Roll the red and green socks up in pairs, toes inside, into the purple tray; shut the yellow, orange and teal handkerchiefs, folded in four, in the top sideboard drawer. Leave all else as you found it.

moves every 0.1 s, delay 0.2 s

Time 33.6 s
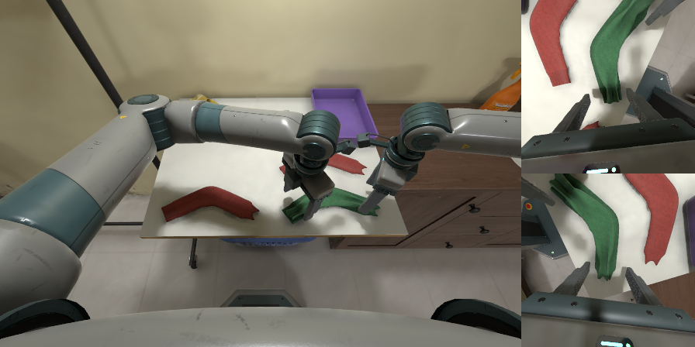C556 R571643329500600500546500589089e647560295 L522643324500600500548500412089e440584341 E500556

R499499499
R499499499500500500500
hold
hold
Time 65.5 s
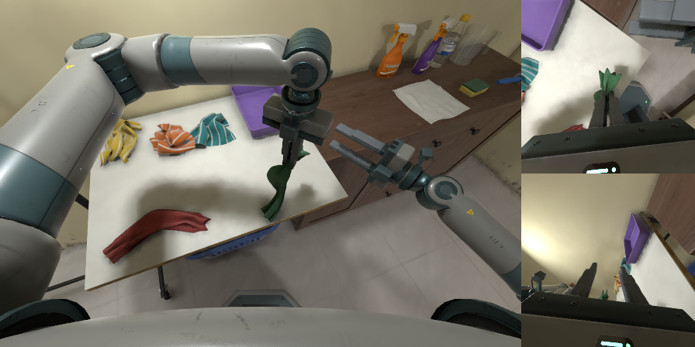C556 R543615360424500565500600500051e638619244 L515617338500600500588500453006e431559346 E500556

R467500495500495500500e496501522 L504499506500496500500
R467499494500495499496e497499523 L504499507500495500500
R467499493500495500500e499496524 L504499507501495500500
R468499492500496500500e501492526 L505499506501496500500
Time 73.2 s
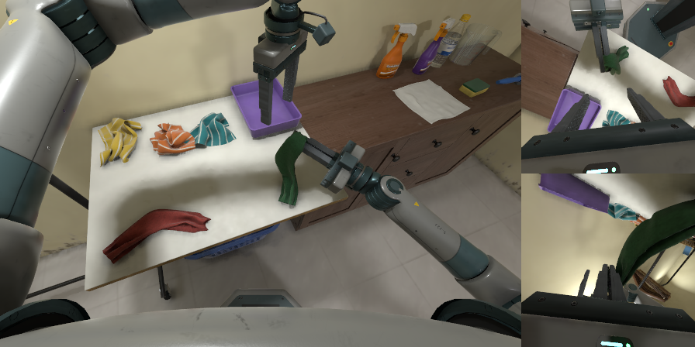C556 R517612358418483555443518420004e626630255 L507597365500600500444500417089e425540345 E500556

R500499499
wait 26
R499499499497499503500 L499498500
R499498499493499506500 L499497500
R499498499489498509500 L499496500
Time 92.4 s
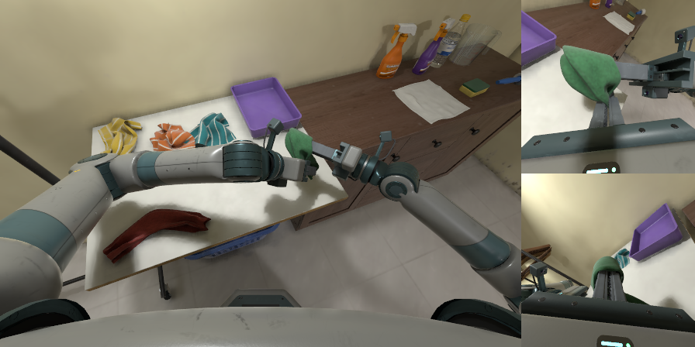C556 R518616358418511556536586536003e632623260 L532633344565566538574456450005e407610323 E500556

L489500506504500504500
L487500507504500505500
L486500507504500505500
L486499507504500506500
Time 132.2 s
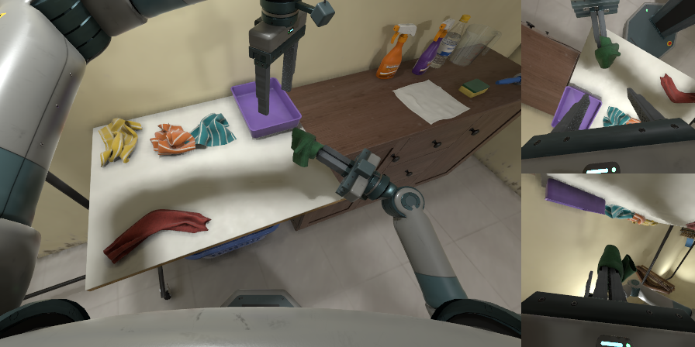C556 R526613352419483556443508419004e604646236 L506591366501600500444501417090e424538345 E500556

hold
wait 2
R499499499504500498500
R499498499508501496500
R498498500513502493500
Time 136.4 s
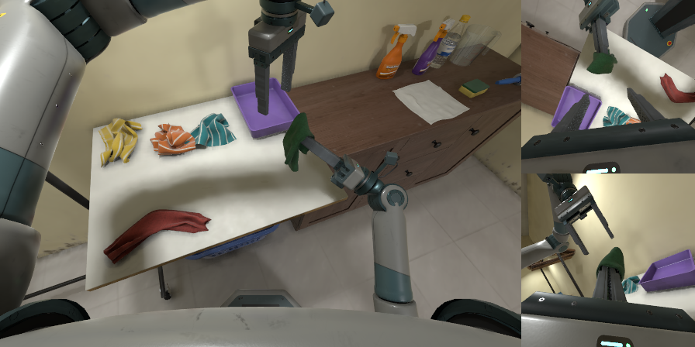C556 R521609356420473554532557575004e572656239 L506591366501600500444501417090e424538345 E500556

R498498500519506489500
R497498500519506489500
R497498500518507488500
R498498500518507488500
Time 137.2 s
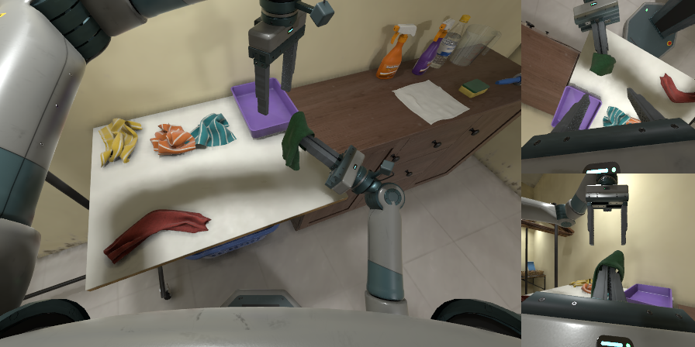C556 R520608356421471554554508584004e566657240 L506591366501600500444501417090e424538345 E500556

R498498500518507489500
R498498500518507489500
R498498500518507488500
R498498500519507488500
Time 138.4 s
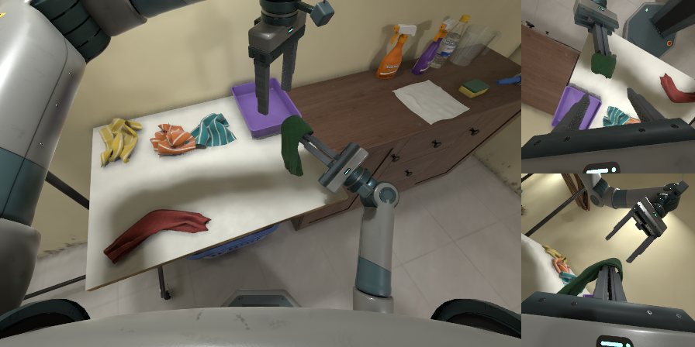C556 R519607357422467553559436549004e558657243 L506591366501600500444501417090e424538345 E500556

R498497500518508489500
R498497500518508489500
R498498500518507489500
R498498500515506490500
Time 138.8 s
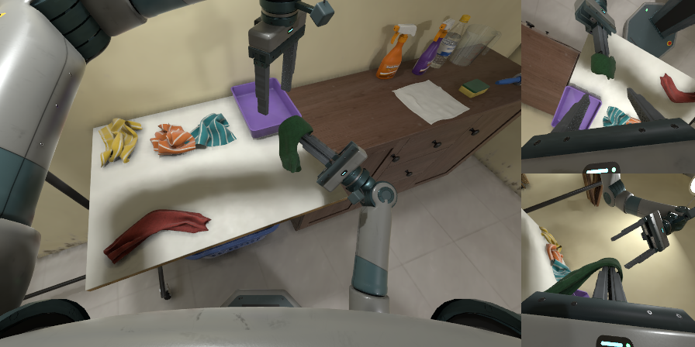C556 R518607358422466553553420527004e556657243 L506591366501600500444501417090e424538345 E500556

R499498500512505493500
R499498499507503496500
R499499499
hold
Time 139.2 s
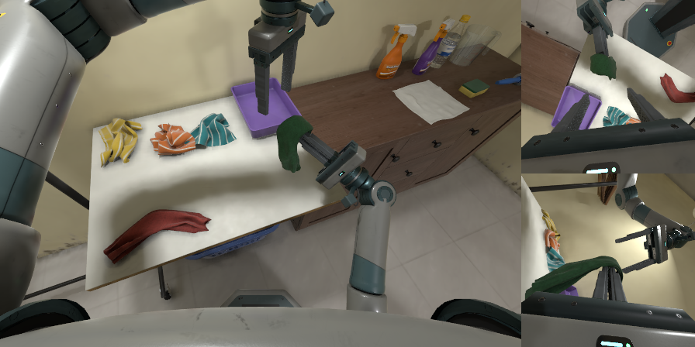C556 R518606358422466553546412511004e555657244 L506591366501600500444501417090e424538345 E500556

hold
hold
hold
hold
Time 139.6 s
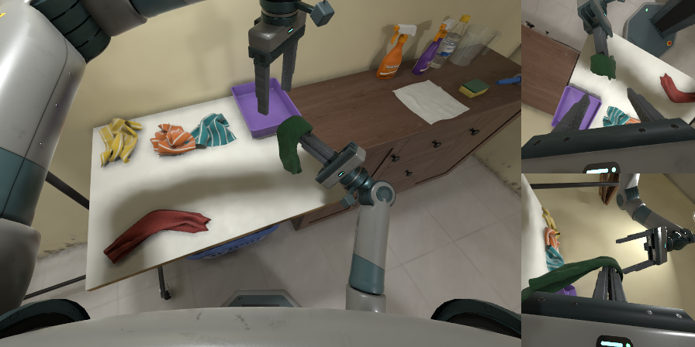C556 R518606358422466553546412511004e554657244 L506591366501600500444501417090e424538345 E500556

hold
hold
hold
hold
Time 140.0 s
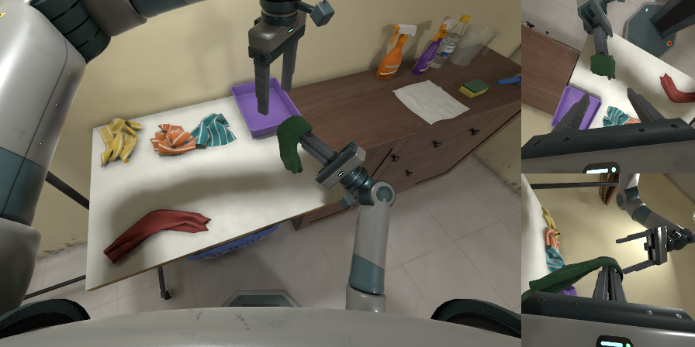C556 R518606358422466553546412511004e554657244 L506591366501600500444501417090e424538345 E500556

hold
hold
hold
hold
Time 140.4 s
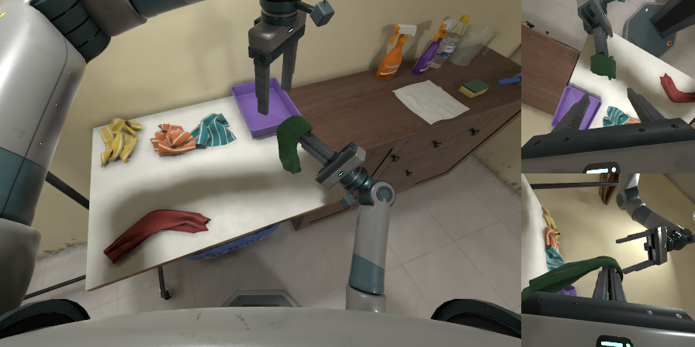C556 R518606358422466553546412511004e554657244 L506591366501600500444501417090e424538345 E500556

hold
hold
hold
hold
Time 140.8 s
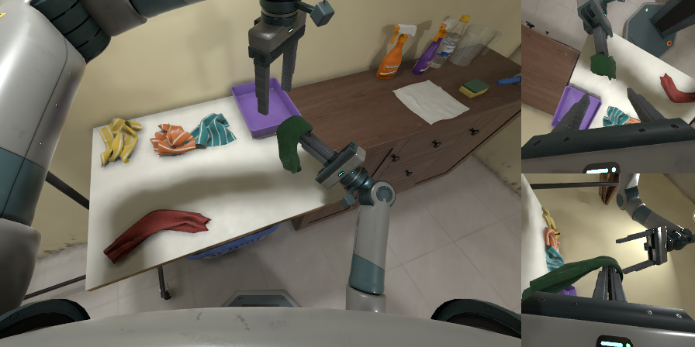C556 R518606358422466553546412511004e554657244 L506591366501600500444501417090e424538345 E500556

hold
hold
hold
hold
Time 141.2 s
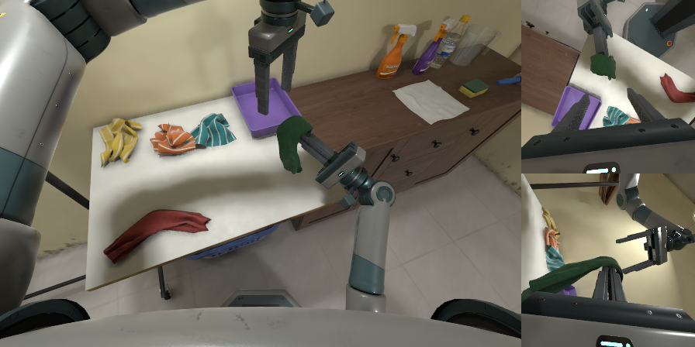C556 R518606358422466553546412511004e554657244 L506591366501600500444501417090e424538345 E500556

hold
hold
hold
R500500499497499500500 L500500498500498500500
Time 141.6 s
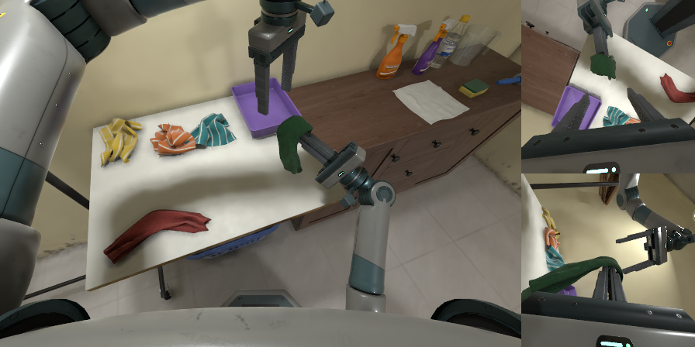C556 R518606358422466553546412511004e554657244 L506591366501600500444501417090e424538345 E500556

R500501499493498501500e503500502 L499501497500497500500
R500502499488496502500 L499501495500496500500
R500503499483495504500 L499501495500496500500
R499504499481495505500 L499501495500496500500
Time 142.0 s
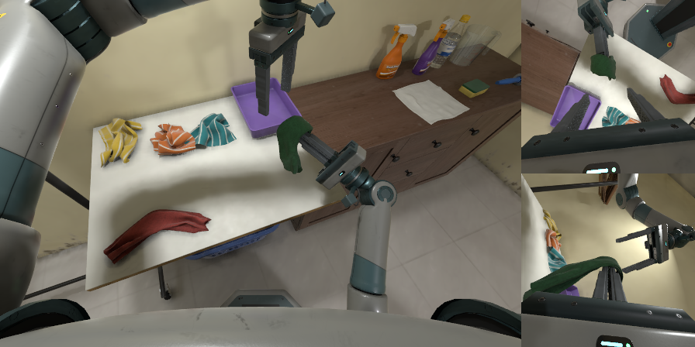C556 R518607358421468553547414518004e556657244 L506591365501600500446500416090e424538345 E500556

R500504499479495505500 L499502496500496500500
R500504499479495505500 L499502496500496500500
R500504499479495506500 L499501496500496500500
R500504499479495506500 L499501495500496500500
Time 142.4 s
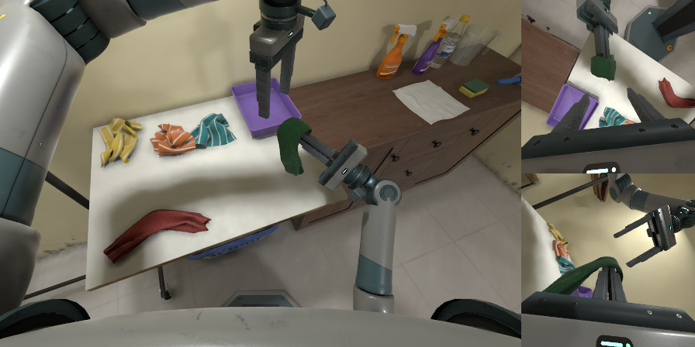C556 R518609358420477555550424541003e561657244 L505592364501600500450500413090e424539345 E500556

R499504499479496506500e509499504 L499501495500496500500
R500504498478496505500e508499505 L499501495500496500500
R500504498478497506500e507499505 L499501495500496500500
R500504499478498506500e508499505 L499501496500496500500
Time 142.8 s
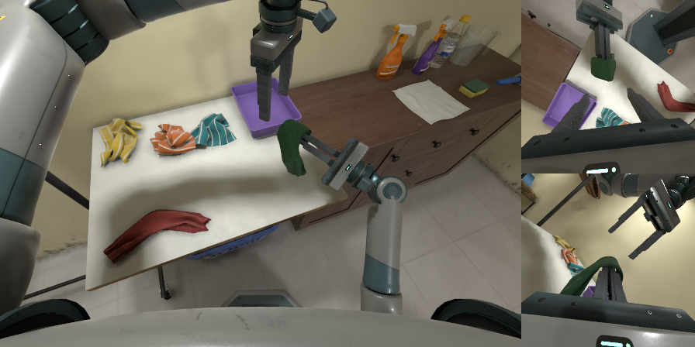C556 R518611358418485556552441562003e564657244 L505593363501600500454500411090e423539345 E500556

R500504499479498506500e507499506 L499502496500496500500
R500504499479498506500 L499502496500496500500
R500503499478499506500 L499501495500496500500
R500503499478499506500 L499501495500496500500
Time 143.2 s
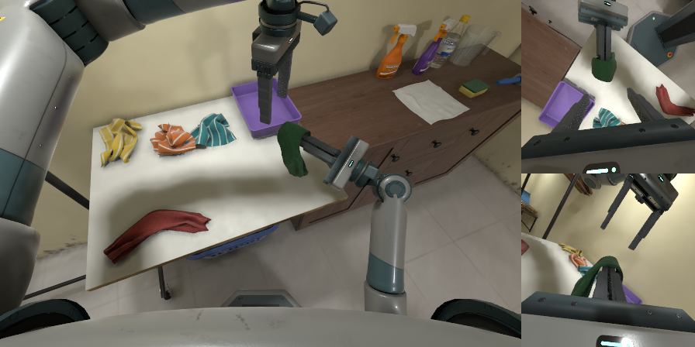C556 R518612358417494556554463576003e567657246 L505594362501600500459500409090e423539345 E500556

R500503499479500507500 L499501495500496500500
R500503499479500508500 L499501495500496500500
R500502498480500509500e494500505 L499501496500496500500
R500502498480500510500 L499501496500496500500
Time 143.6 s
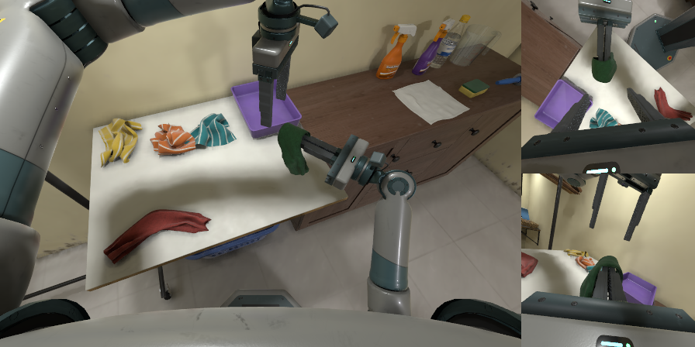C556 R518614358417501556556489582003e568656247 L505594360501600500463500407090e422540345 E500556

R499501499480501510500 L499502495500496500500
R499501499480501510500 L499502495500496500500
R500501499480501510500 L499501495500497500500
R500502499480501510500 L499501495500496500500
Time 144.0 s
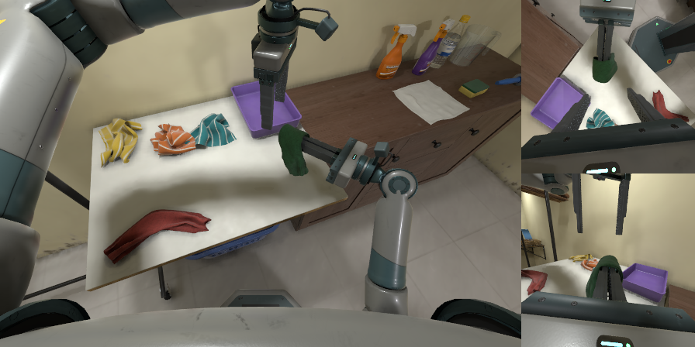C556 R518615358417505556556516581003e566657249 L505595359501600500468500405090e422540345 E500556

R500502499480502510500 L499501495500496500500
R500502499480502510500e492500507 L499502495500496500500
R500502499479502510500 L499502496500496500500
R500501499480502510500 L499501496500496500500
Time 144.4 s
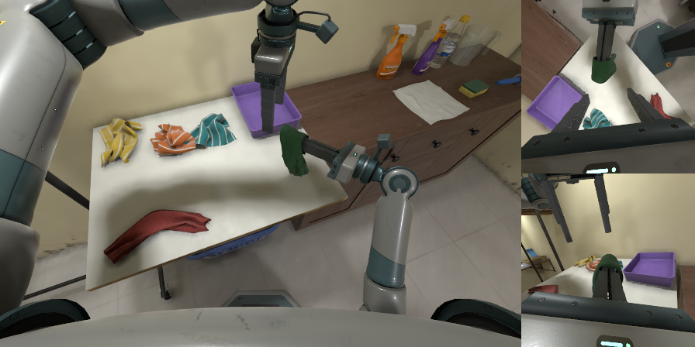C556 R518616358418509556554542573003e565657250 L505596358500600500473500404090e421541345 E500556

R500501498480502509500 L499501496500496500500
R500501498480503509500 L499501495500496500500
R500501498480503509500e491500507 L499502495500496500500
R499502499480503510500 L499502495500496500500
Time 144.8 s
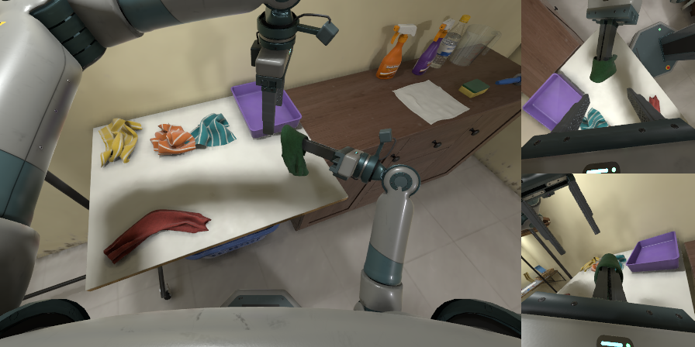C556 R518616358418513556550564558003e563656251 L504597357500600500477500403090e421541345 E500556

R499502499480503510500 L499501495500496500500
R500501499483503508500 L499501496500496500500
R500500499487503506500 L499501496500497500500
R500500499 L500501496500498500500
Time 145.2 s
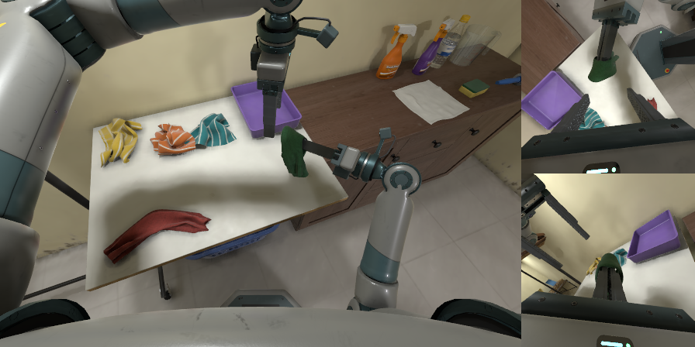C556 R518617358418516555543581539003e560656253 L504597356500600500482500402090e421541345 E500556

hold
hold
hold
hold
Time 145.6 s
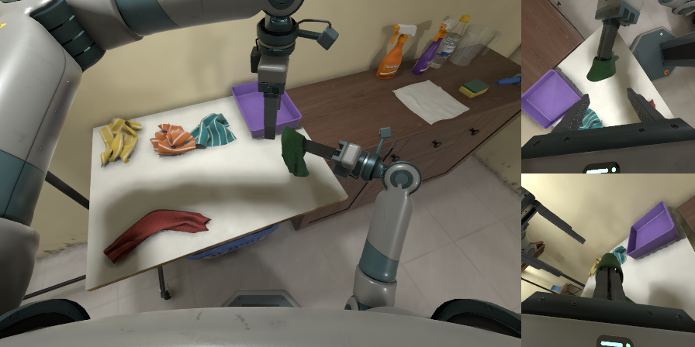C556 R518617358419518556541585533003e559656254 L504598355500600500484500401090e421541345 E500556

L499499499
hold
hold
hold
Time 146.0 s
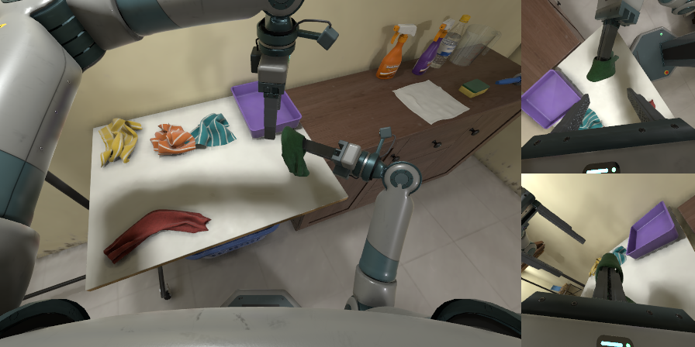C556 R518617358419518556541585533003e559656254 L504598355500600500484500401090e421542345 E500556

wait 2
R502500497498502503500 L499499499500502500503
R505500496497505505500 L497499498500505500497
R508501494496509508500 L496500497500508500500
R509501493495511510500 L494501497500511500500
R509504492494513512500e467501470 L493502497500513500497
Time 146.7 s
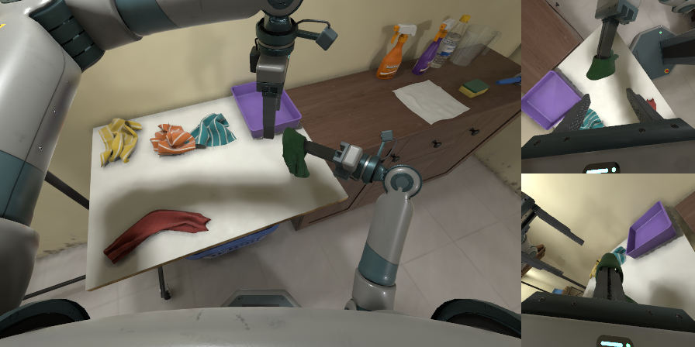C556 R520618357421515559539588529003e556657250 L504598355500600500479500402087e420542345 E500556

R509505492494514512500e463499469 L493502497500514500495
R508506492494514512500e462497467 L494503497500513500500
R507507493494513512500e474496467 L495503497500513500500
R505505495496509509500e497498473 L497502498500509500500
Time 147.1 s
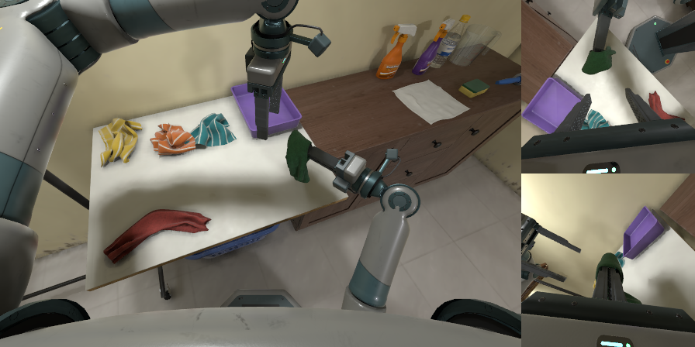C556 R523619354429509570529594517003e545657239 L501599354500600500464500407082e418543345 E500556

Re519501481
Re533503488
Re538502492
Re540501493
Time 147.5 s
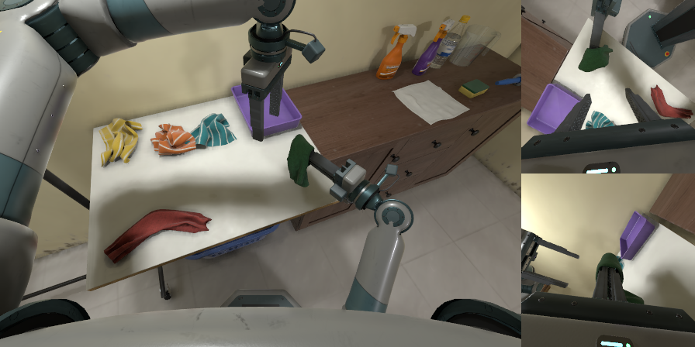C556 R524621354435507575523597511003e548657231 L501600354500600500456500410082e417544345 E500556

R500500498500501501500e535499490 L499500498500501500497
R502503496498506505500e516498482 L497501498500505500500
R504507495496510509500 L496504497500510500497
R505510494494513512500 L495505497500513500500
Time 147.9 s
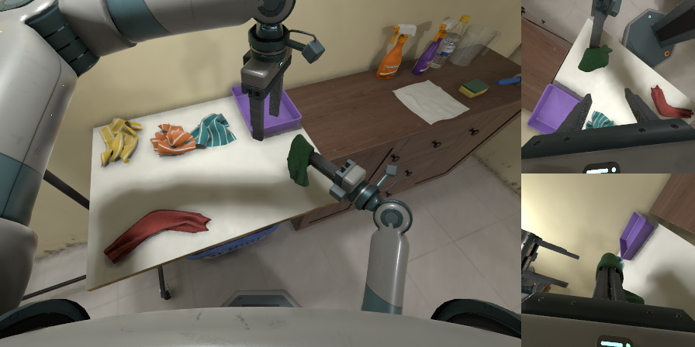C556 R525621353436506577522597510003e559657227 L500600354500600499455500411079e417544344 E500556

R504511494494513512500 L495506497500513500500
R502514493496510510500 L495506498500513500500
R500516493498507507500 L497507498500514500495
R497518492499505505500 L498507498500514500500
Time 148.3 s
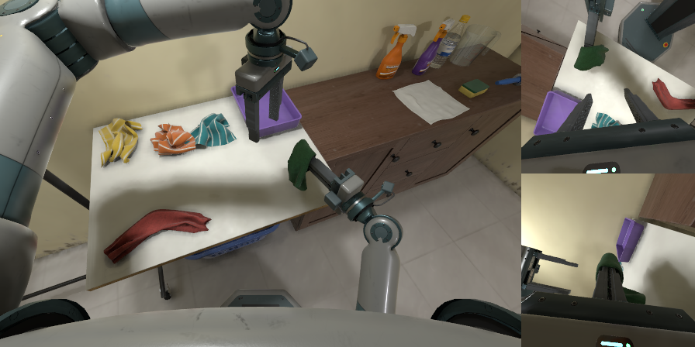C556 R526625351447503585509600502003e548655217 L499602353500600499442499419076e416546344 E500556

R494518492499504505500 L499507497500513500497
R492518492499503505500 L498508497500513500500
R490518493499503504500e496495484 L498510497501512500496
R489516493499502503500e498495486 L499512498501510500500e498506500
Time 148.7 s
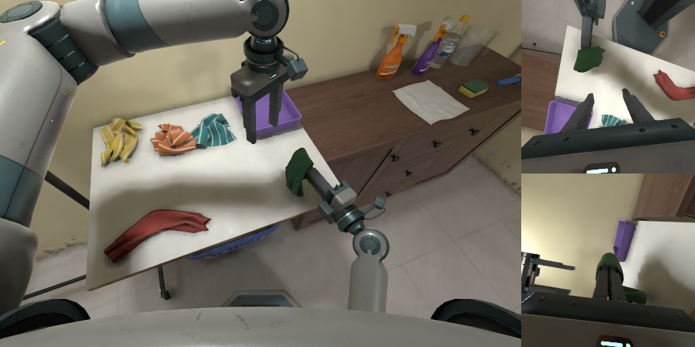C556 R524632349451501587503600500003e543652209 L498605353500600499429499430068e415548344 E500556

R488516493e497495487 L500514497500509500497e498506500
R486514493500501501500e497496489 L500514496500508500500
R484514493e503497490 L500514496500507500497
R483513493 L500514497500506500500
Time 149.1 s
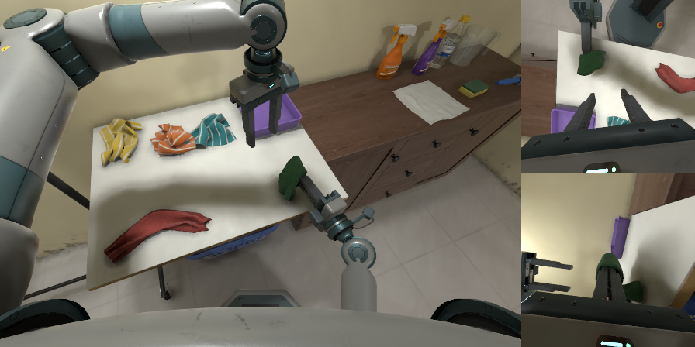C556 R520638347453500588500600500003e542650204 L498610352500600499421500439061e414550344 E500556

R483511493 L500514497500506500500
R483510492 L500515496500506500500
R482510492e502498493 L500514496500505500495
R481508492 L500514496500505500500
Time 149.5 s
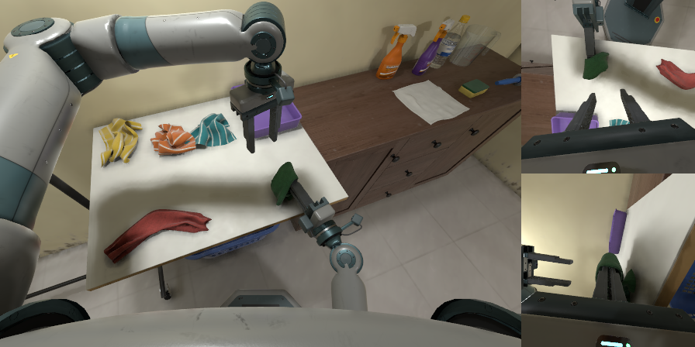C556 R514642345454500589500600500003e542649200 L498615351500600499417499445058e414554344 E500556

R481508492 L501514496500505500500
R481507492 L501515496500505500500
R482507492e503498495 L501514496500505499497
R484505493 L501511497
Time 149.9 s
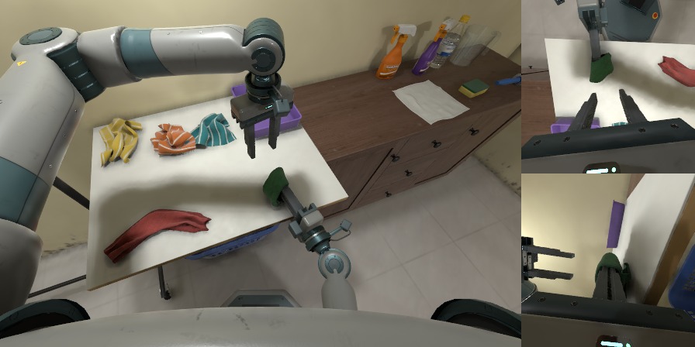C556 R508645343454500589500600500003e542648198 L498621350500600499413499450053e414557344 E500556

R488503494 L500508498500503500500
L500504498
hold
hold
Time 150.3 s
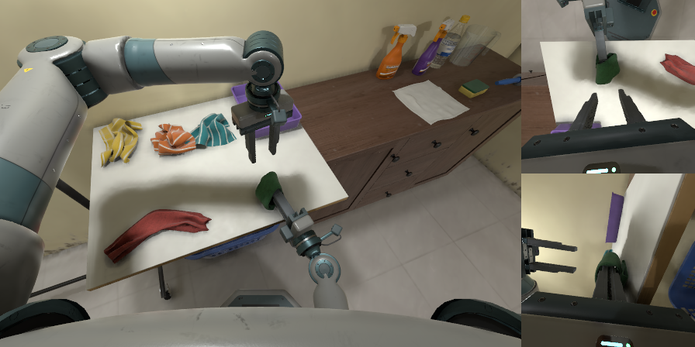C556 R503647341454500589500600500003e543648196 L498624350500600499411500454050e414559344 E500556

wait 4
R501500499
hold
hold
hold
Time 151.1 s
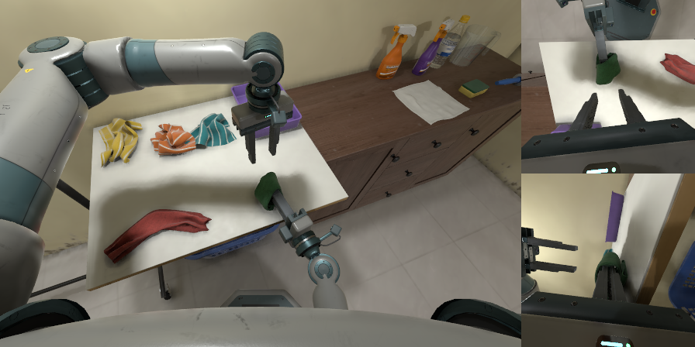C556 R503647341454500589500600500003e543648196 L498624350500600499411499454050e414559344 E500556

L503499495
L506500489501500500503
L510501481
L513502476501500500495
L514503473
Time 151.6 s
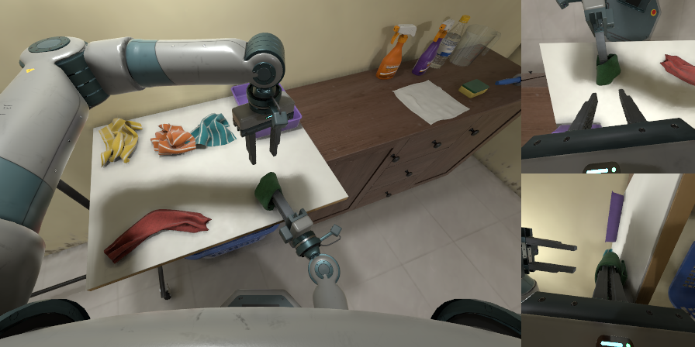C556 R503647341454500589500600500003e543648196 L500624348500600500411500454053e416560344 E500556

L514505472
L514507472
L514509473500500500497
L514511474
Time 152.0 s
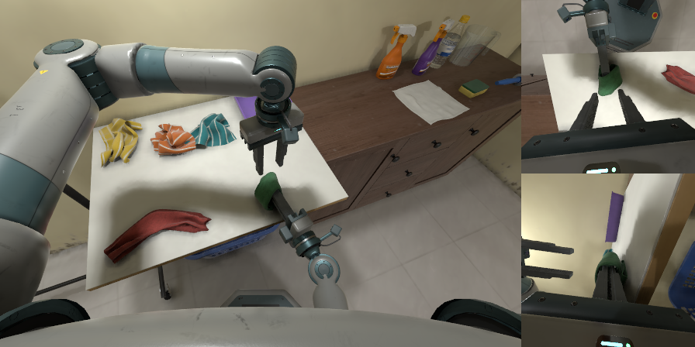C556 R503647341454500589500600500003e543648196 L504626339500600500411500454048e421561345 E500556

L513514475
L512517478
L510521481500500500496
L508525485
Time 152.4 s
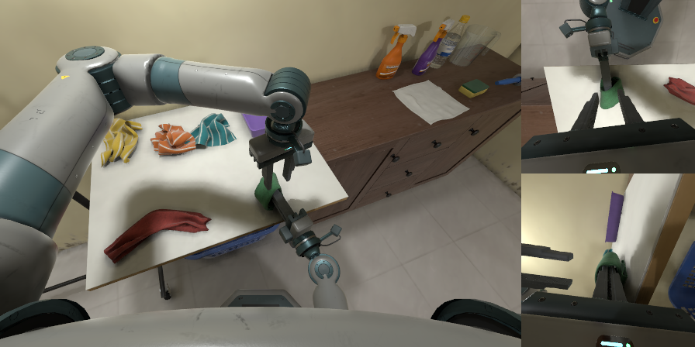C556 R503647341454500589500600500003e543648196 L509630330500600500411500454045e427565345 E500556

L506527488
L503529492
L501530496500500499496
L500530498
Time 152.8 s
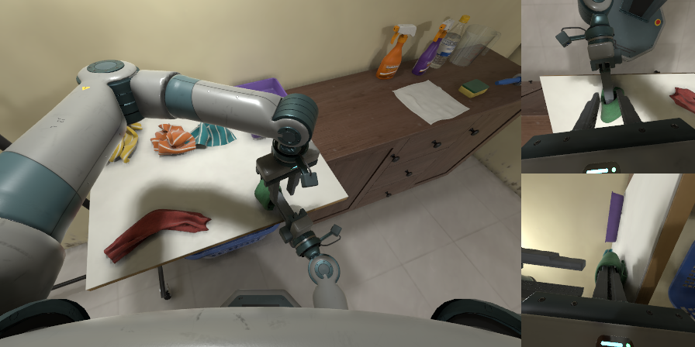C556 R503647341454500589500600500003e543648196 L512641325500600500411500454041e430572344 E500556

L500529499
L500525500
L500519499
L500511500
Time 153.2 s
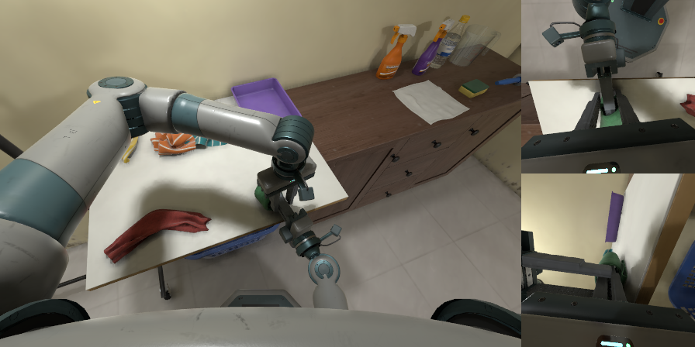C556 R503647341454500589500600500003e543648196 L512650325500600500411500454037e429579343 E500556

L500505499500500500497
L500501499500500500509
hold
hold
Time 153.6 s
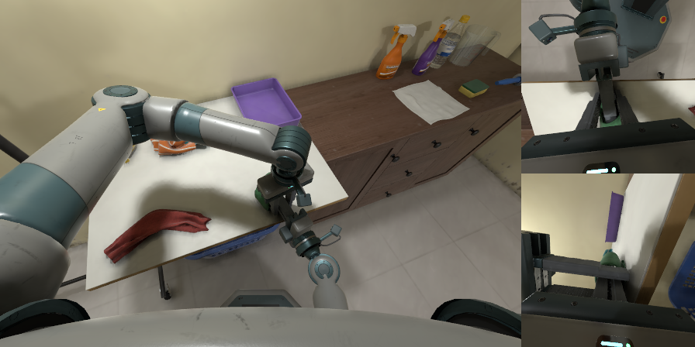C556 R503647341454500589500600500003e543648196 L512654325500600500411500454035e429581342 E500556

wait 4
L500500499
hold
hold
R500498499500500500514 L500500499500500500496
R500498500500500500506 L500500499500500500492
L499499499
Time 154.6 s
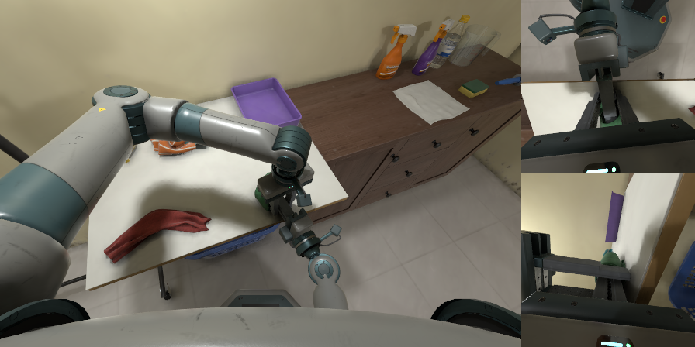C556 R503647341454500589500600500006e543648196 L512654325500600500411500454032e429581342 E500556

R499498499
R499498499
hold
hold
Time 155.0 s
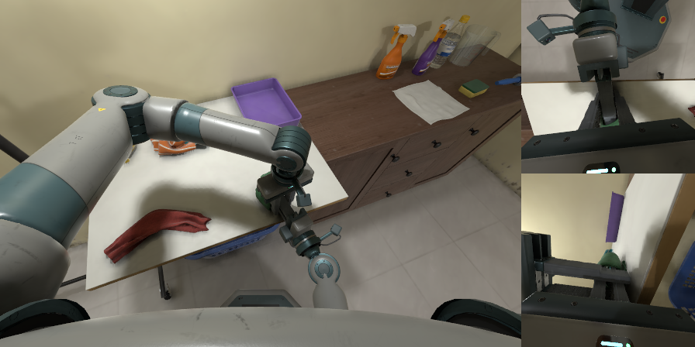C556 R503646341454500589500600500009e542647196 L512654325500600500411500454028e429581342 E500556

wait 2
R501499498
R502499496
R502500495 L499500500
R502500494501500500500
R502499494 L499500501500500501500
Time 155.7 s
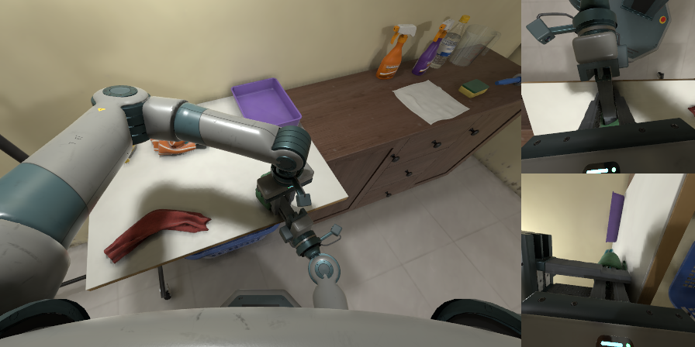C556 R504646340454500589500600500009e543647196 L512654325500600500411500454028e429581342 E500556

R503499494
R503499495
R502500495 L499499500
R502499495
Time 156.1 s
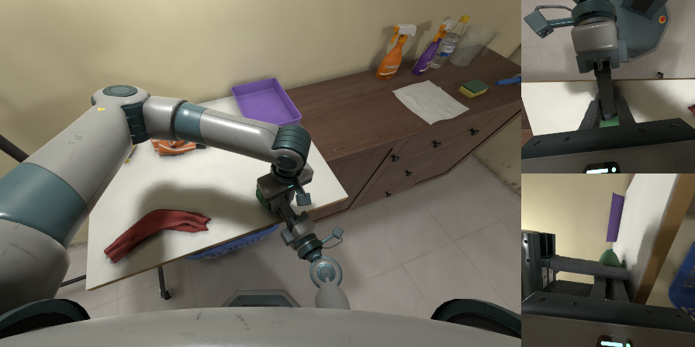C556 R504646339454500589500600500009e545647194 L511654325499600500411499454028e429580342 E500556

R502499495 L499499501
R503499494
R503500494
R502500494 L499500500
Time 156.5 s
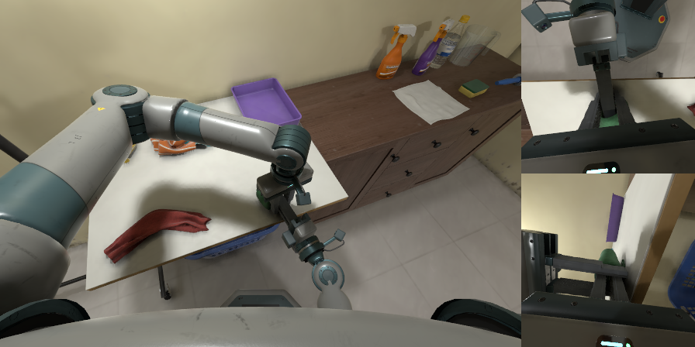C556 R505647337454500589500600500009e547646193 L511654326499600500411499454028e429580342 E500556

R502499495
R502499495 L499500501
R502499495
R502500494 L499499501
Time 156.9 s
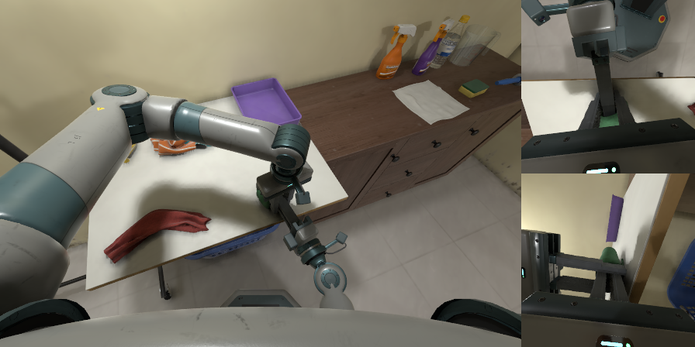C556 R506647336454500589500600500009e549646191 L511654326499600500411499454028e429580342 E500556

R502500495
hold
R501499498
hold
